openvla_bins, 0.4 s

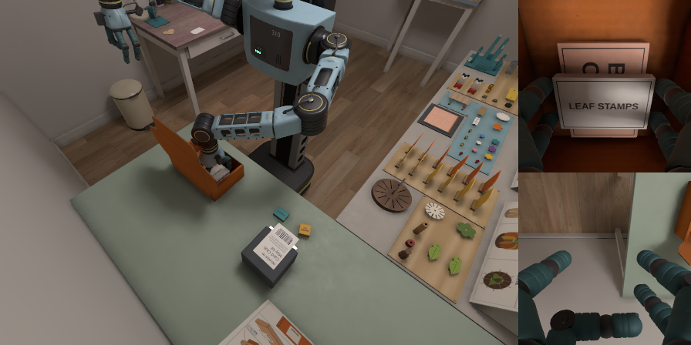R -442 -396 805, -10 66 74, 74 55 -39, 58, tips 19 -37 131, 19 37 131, -19 37 131, -19 20 93. L -161 1 889, -1 59 81, 67 -59 44, 91, tips 18 53 131, 19 -54 131, -19 -54 132, -19 53 132. Base. Camera 752, 0 -59 -81

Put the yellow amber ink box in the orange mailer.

128 128 128 128 128 128 132 128 128 128 128 128 128 128 128 128 128 128 128 128 125 124 128 128 128 233 128 130 128 128 128 128 128 126 128 128 130 128 128 128 128
